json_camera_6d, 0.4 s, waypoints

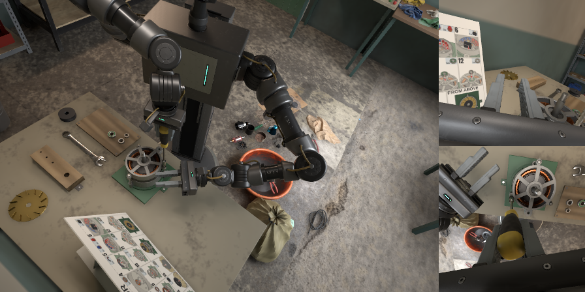R -175 -36 809, -19 54 82, -95 -32 0, 29. L -199 111 835, -97 3 -25, -16 -83 53, 24. Base. Camera 973, 18 -55 -81
{"right": {"position": [-0.175, -0.036, 0.809], "rotation": [-0.261, 0.777, -0.572, -0.947, -0.321, -0.004], "gripper": 0.029}, "left": {"position": [-0.199, 0.111, 0.835], "rotation": [0.190, -0.554, -0.810, -0.159, -0.832, 0.532], "gripper": 0.024}, "base": [0.000, 0.000, 0.000]}

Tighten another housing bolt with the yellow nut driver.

{"right": {"position": [-0.176, -0.036, 0.808], "rotation": [0.644, 0.696, -0.318, -0.741, 0.464, -0.486], "gripper": 0.000}, "left": {"position": [-0.199, 0.111, 0.835], "rotation": [0.189, -0.551, -0.813, -0.157, -0.834, 0.528], "gripper": 0.024}, "base": [0.000, 0.000, 0.001]}
